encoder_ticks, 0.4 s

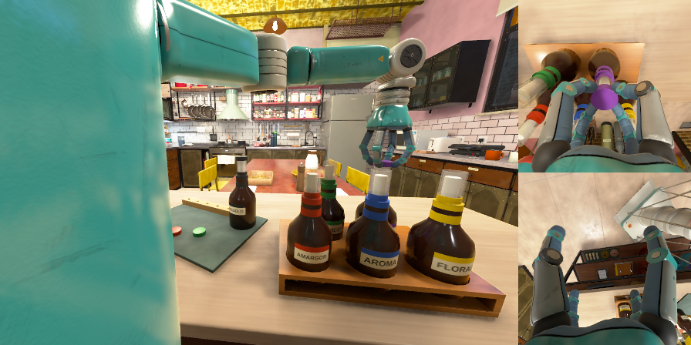R joints 80 87 -49 133 116 -99 -22, 306 -298 303, 0 0 -100, 0 100 0, 126, tips 0 -73 123, 72 0 123, 0 72 123, -72 0 123. L joints 92 48 -77 61 -82 92 38, 591 278 237, 1 0 -100, 99 11 1, 32, tips 0 22 122, 23 0 122, 0 -23 122, -22 0 122. Torso joints 448. Base. Head 59 12. Camera 125 80 295, 51 84 -20, 86 -52 0
2963,3037,1492,3559,3371,923,1803,126,0,-73,123,72,0,123,0,72,123,-72,0,123,3091,2597,1170,2739,1121,3100,2476,32,0,22,122,23,0,122,0,-23,122,-22,0,122,448,0,0,2048,2718,2179

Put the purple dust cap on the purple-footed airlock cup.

2963,3037,1492,3558,3371,923,1803,126,0,-73,123,72,0,123,0,72,123,-72,0,123,3093,2596,1170,2734,1122,3104,2473,43,0,30,122,29,0,122,0,-30,122,-30,0,122,448,0,0,2048,2718,2180
